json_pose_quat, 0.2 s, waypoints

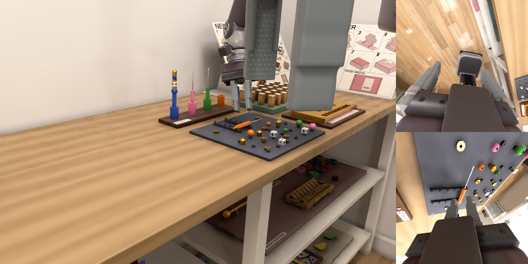R 313 -428 57, 1 52 -85, -87 43 25, 22. L 470 197 254, 0 0 -100, 0 -100 0, 94. Base. Camera 576 457 303, -15 -93 -33, -99 15 3
{"right": {"position": [0.313, -0.428, 0.057], "rotation": [0.139, -0.481, 0.834, 0.232], "gripper": 0.022}, "left": {"position": [0.470, 0.197, 0.254], "rotation": [0.000, -1.000, 0.000, 0.001], "gripper": 0.094}, "base": [0.000, 0.000, 0.000]}

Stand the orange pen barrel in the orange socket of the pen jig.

{"right": {"position": [0.311, -0.421, 0.056], "rotation": [0.203, -0.432, 0.850, 0.221]}}
